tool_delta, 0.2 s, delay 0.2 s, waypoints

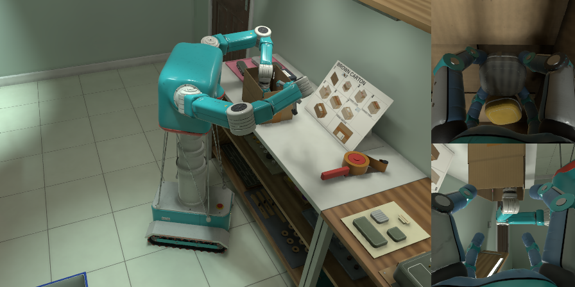R 327 831 1432, -8 58 81, -75 -57 34, 85, tips 0 -49 123, 49 0 123, 0 49 123, -49 0 123. L 270 1092 1724, 0 100 0, -45 0 -89, 56, tips 0 34 123, 34 0 123, 0 -35 123, -35 0 122. Base. Camera 1112, 1 61 79, 100 -2 0

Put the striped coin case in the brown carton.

R500501500500500501501t500500500i500500500m500500500r500500500 L500500500500500501519t500511500i510500500m500490500r490500500 B499500500
